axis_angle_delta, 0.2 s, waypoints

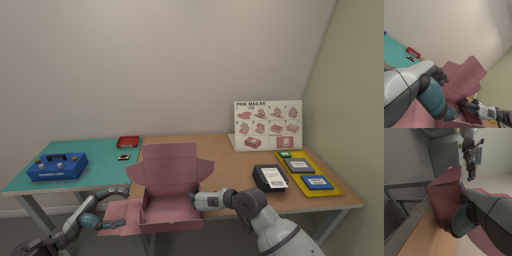R 666 56 39, 70 30 -65, -32 94 9, 5, tips 21 47 152, 30 72 154, 6 73 154. L 512 315 128, 36 -91 -19, -93 -33 -16, 81, tips 21 -8 153, 30 -109 154, 6 -109 154. Base. Head 9 32. Camera 192 15 685, 83 14 -53, 16 -99 0

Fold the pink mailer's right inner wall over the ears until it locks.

right position: 0.0 0.0 -1.0; rotation: -0.99 -0.15 0.03 0.2; gripper: 0.0; thumb: 0.2 0.5 -0.2; index: 0.0 -0.4 -0.1; middle: 0.0 -0.1 0.0
left position: -2.5 3.0 -1.1; rotation: -0.20 -0.10 0.97 7.3; gripper: 10.0; thumb: 0.0 1.1 0.0; index: 0.0 -1.0 0.0; middle: 0.0 -1.0 0.0
base: 0.0 0.0 0.0
